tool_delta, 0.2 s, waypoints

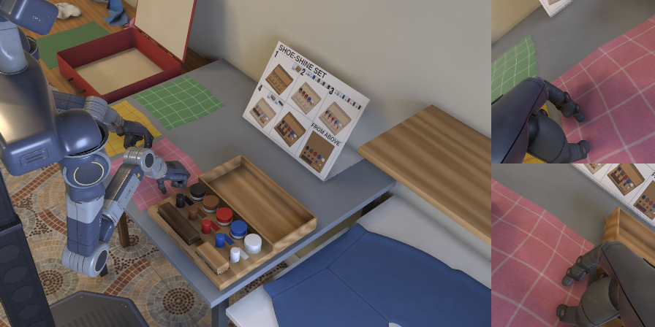R -182 1274 1280, -5 99 9, 79 -2 62, 32, tips 15 19 125, 24 58 126, 6 76 126, -10 41 66, -21 39 59. L -302 1275 1436, 8 99 -8, -78 1 -62, 32, tips 15 -20 124, 24 -58 126, 6 -76 125, -10 -40 66, -22 -39 60. Base. Camera 1290, 3 67 74, 100 -4 0

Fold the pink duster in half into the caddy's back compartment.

R499501503499500500495t500502500i500494500m500500500r500500500l499500500 L499500503499500500496t501499500i499506500m500500501r500500500l500500500 B500500500
